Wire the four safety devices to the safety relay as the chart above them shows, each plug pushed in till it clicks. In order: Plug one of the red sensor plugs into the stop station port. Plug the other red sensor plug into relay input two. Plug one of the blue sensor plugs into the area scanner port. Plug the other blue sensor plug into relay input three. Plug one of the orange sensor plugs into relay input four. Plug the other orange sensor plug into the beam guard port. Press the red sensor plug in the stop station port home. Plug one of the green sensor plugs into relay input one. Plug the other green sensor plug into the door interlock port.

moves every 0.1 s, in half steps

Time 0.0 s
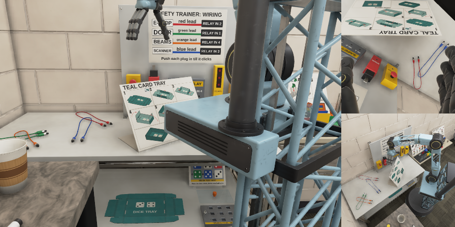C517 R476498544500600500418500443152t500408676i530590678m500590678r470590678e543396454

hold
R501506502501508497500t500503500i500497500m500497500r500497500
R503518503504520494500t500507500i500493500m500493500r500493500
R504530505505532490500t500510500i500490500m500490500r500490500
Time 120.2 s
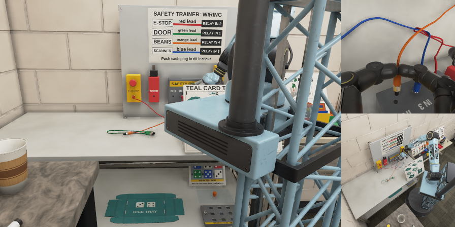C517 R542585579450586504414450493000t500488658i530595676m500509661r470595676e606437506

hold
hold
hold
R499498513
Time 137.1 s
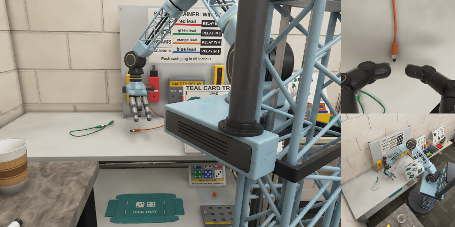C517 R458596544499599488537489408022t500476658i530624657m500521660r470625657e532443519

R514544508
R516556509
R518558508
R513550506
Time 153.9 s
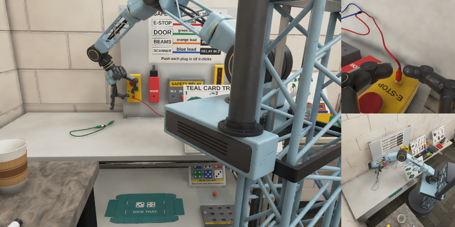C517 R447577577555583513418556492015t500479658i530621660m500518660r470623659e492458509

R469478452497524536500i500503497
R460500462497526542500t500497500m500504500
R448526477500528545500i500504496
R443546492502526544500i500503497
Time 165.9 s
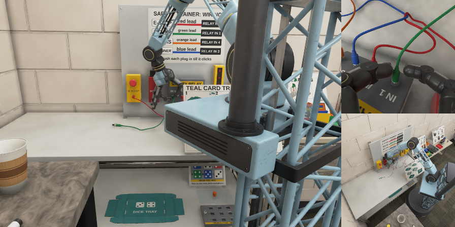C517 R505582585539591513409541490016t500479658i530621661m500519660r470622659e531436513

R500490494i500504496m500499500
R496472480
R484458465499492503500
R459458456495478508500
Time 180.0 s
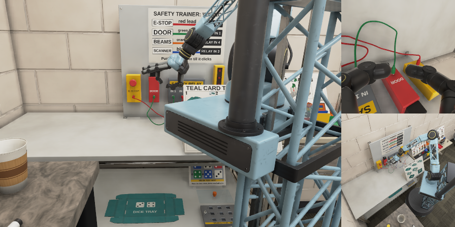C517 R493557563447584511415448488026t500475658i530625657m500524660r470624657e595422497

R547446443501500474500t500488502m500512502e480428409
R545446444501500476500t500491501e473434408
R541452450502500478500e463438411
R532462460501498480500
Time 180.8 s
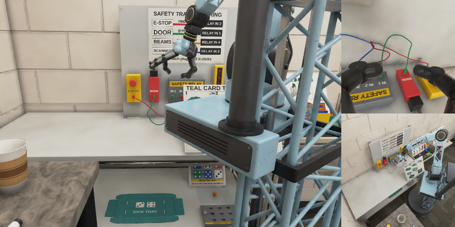C517 R506543547467593513406469488049t500463659i530625657m500535662r470624657e586403470

R498500501
hold
hold
hold
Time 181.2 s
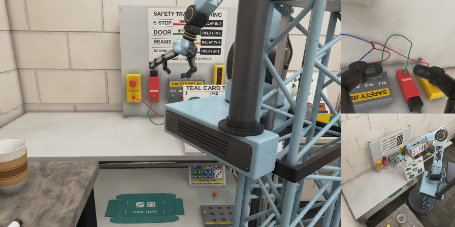C517 R506543547468594513406469488049t500463659i530625657m500535662r470624657e585403470

Rt500495505i500497503m500505504r500497502
Rt500482514i500487510m500520513r500487509
Rt500464518i500475517m500540517r500476516
Rt500456513i500472517m500545512r500472517
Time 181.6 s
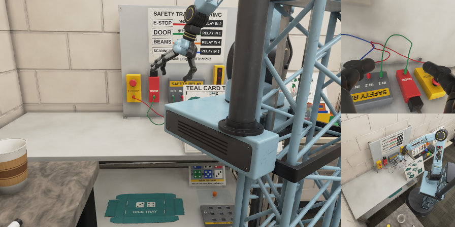C517 R506543547468594513406469488101t500440675i530608669m500564678r470608669e585403470

Rt500465506i500477513m500530505r500478513
Rt500479500
Rt500488498i500494503m500508499
Rt500494498
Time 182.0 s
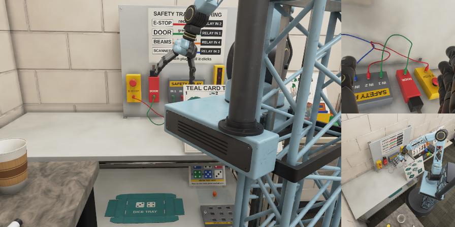C517 R506543547468594513406469488152t500410677i530591678m500588679r470591678e585403470

Rt500497498i500498500m500502499r500498500
R511496496500510496500t500503499i500495500m500495500r500495500
R528490489498524488500t500507500i500492500m500491500r500492500
R541484484497536482500t500509500i500490500m500490500r500490500
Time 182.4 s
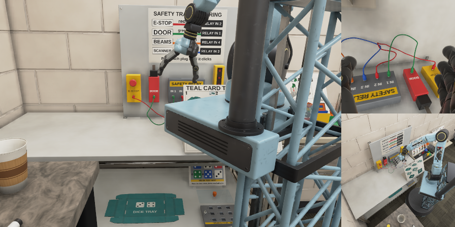C517 R510541546475595516403475499146t500414676i530584678m500583679r470584679e581400465

R552480484496544478500t500511499i500490499m500490499r500490499
R557478482491548476500t500509499i500490499m500490499r500490499
R559478481488548475500t500507499i500490499m500490499r500490499
R560482483486548475500t500506500i500489500m500490500r500490500
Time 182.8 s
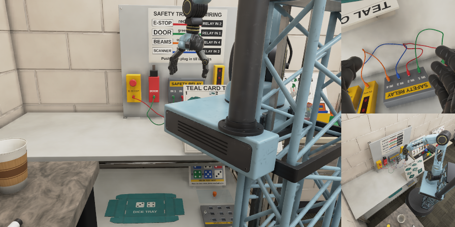C517 R521538543494599515405490530125t500423676i530573678m500571678r470573678e567395453

R561486485485550478500t500506500i500489500m500489500r500489500
R561488485483550479500t500507500i500488500m500489500r500489500
R561492485481550479500t500508500i500488500m500488500r500488500
R561496485478550483500t500509500i500488501m500488500r500489500
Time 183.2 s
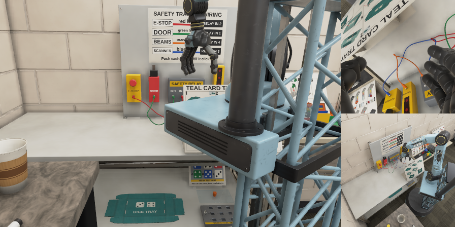C517 R537535538514599499426511567102t500431676i530557678m500557678r470558678e565395454

R561498487477550485500t500509500i500488501m500488500r500488500
R563502486476550488500t500510500i500488500m500488500r500488500
R563506484474550489500t500510500i500488500m500488500r500488500
R563508486475550490500t500511500i500488500m500488500r500488500e533522552
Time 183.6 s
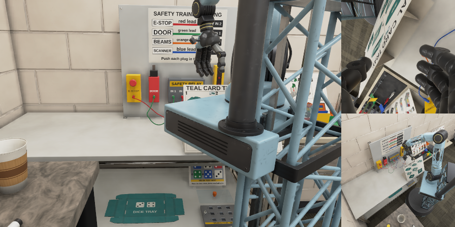C517 R550536535517596476457529586078t500441676i530543678m500543678r470544678e568398463

R564510488476548492500t500511500i500488500m500488500r500488500
R563512486475548497500t500510500i500495500m500495500r500495500
R557510486476546499500t500510500i500495500m500495500r500495500
R548508490480538499500t500511500m500498500r500496500
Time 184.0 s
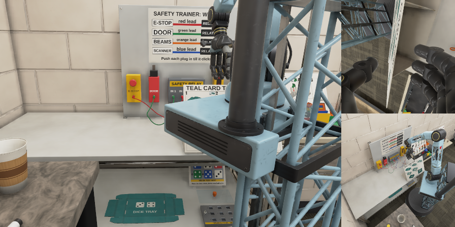C517 R562537532508590457486544589061t500451676i530536678m500535678r470537678e576402472

R536506493486526501500t500512500
R519504495492514501500t500502500i500498500m500499500r500499500
R506502498t500508498i500495499m500495499r500495499
Rt500502500i500499500m500499500r500499500
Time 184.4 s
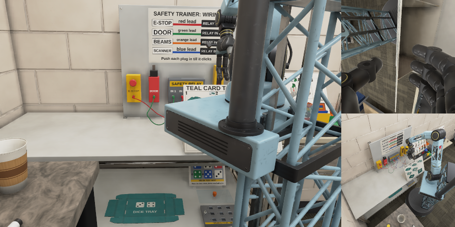C517 R567538531501587450497550587048t500461676i530531678m500532678r470532678e580405476

Rt500502500
R500500500500500500500t500507499i500496500m500497500r500497500
R500516489t500502500i500498500m500498500r500498500
R499534477t500505500i500495500m500495500r500495500
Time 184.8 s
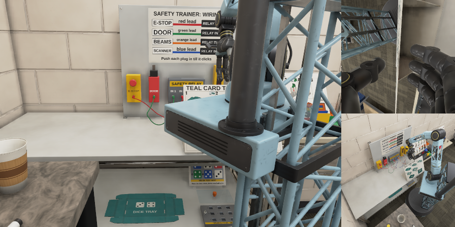C517 R567541529502587450497550587041t500465675i530529678m500530678r470530678e580405476

R498544473500498500500t500506500i500495500m500496500r500496500
R499544475t500509500m500496500r500496500
R499540477t500504500i500496500m500496500r500496500
R500536478t500504500r500496500
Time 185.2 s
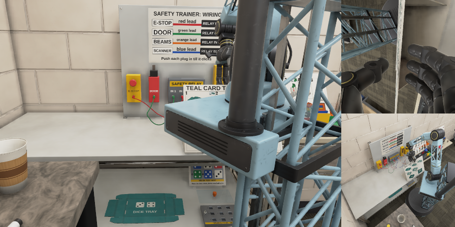C517 R567550523502586450497550586030t500471675i530524678m500525678r470525678e580406478

R500534478m500499500r500499500e510508509
R502532482t500510498i500495499m500496499r500496499e510508509
R502520489t500501500i500499500m500499500r500499500e505504507
Rt500502500i500498500m500499500e501500502
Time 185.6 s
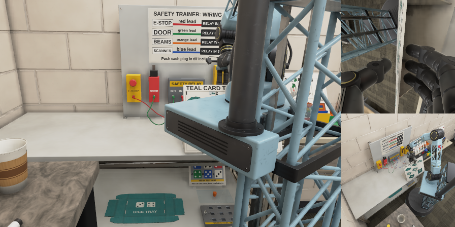C517 R567555520502586450497550586023t500476675i530521678m500523677r470522677e582407480

Rt500498502i500502501
Rt500499501i500500501
Rt500503500i500496500m500497500r500497500
Rt500505500i500494500m500496501r500496501
Rt500505500i500494500
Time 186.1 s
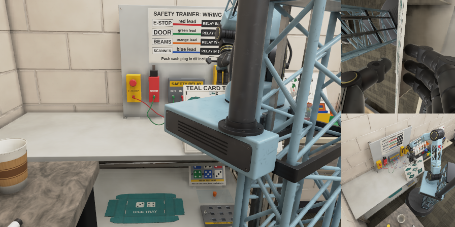C517 R567555520502587450496550587021t500477676i530519678m500521678r470521678e582407480

Rt500505500i500494500m500496500r500495500
Rt500505500i500494500m500494500r500494500
Rt500505500i500494500m500494500r500494500
Rt500505500i500494500m500495500r500494500
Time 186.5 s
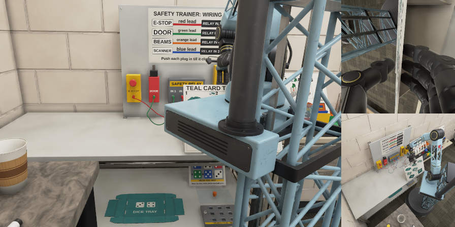C517 R567555520502587450497550587009t500483676i530513679m500515678r470514679e582407480

Rt500505500i500499499m500494500r500494500
Rt500505500m500494500r500494500
Rt500505500m500494500r500495500
R500490496t500502500m500498499r500499499
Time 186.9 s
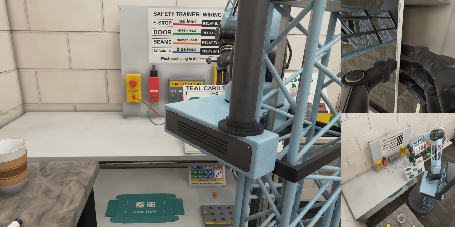C517 R567555520502587450496550587000t500487676i530512678m500510679r470510679e582407480

R499478492t500507497i500496499m500496498r500495498
R500470489t500516492i500491497m500491495r500490495
R501470491t500523487i500487495m500486494r500486494
R500480496r500486494
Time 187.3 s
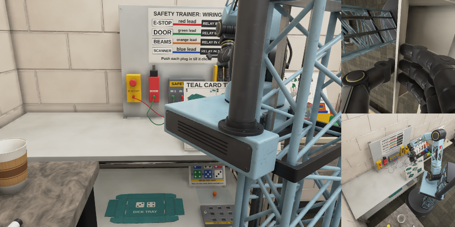C517 R567550518502587451496550587000t500488675i530510677m500509678r470509678e580404475

Rt500523488i500488495
R499498498
R500498500497500499500
R500498500m500487494
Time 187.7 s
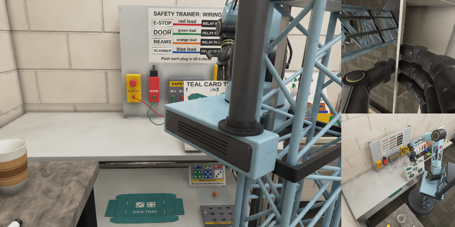C517 R567549518502587450497550587000t500488675i530510677m500509678r470509678e580404474

R498498501
R477496501500496500500
R449494502500492500500
R427494505500488500500
